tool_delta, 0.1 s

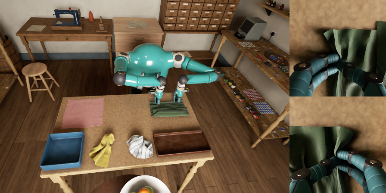R 167 986 970, -1 100 6, -12 -6 99, 0, tips 0 -5 142, 12 7 144, -12 7 144. L 330 986 997, -2 100 4, 14 4 -99, 0, tips 0 4 142, 12 -7 145, -12 -7 145. Base. Camera 1000, 5 69 72, 100 -7 0

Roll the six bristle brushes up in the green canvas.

R501497499500500500500t500506497i500494498m500494498 L500502498500500500500t500493496i500508497m500508497
